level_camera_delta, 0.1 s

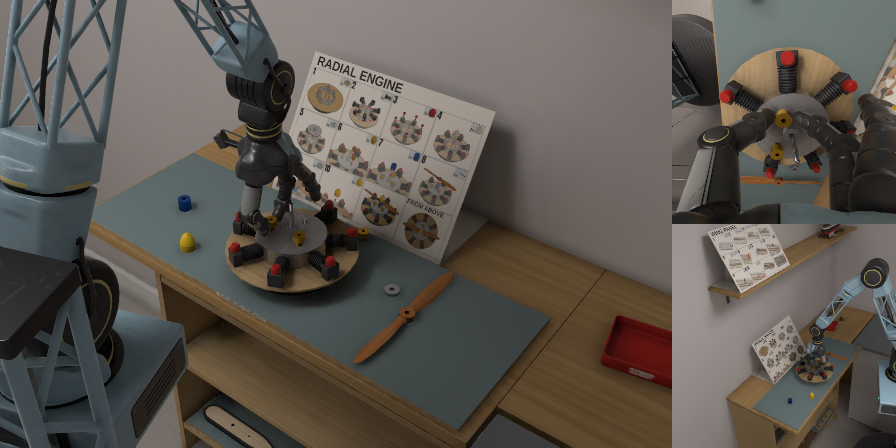R -108 830 1161, 1 100 6, 53 -6 85, 21, tips 0 -24 176, 30 101 173, 0 21 177, -30 101 173. Base. Camera 1844, 1 59 81, 100 -1 0

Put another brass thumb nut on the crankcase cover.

R500500500500451497503t500498499i500500500m500501500r500500500 B500500500
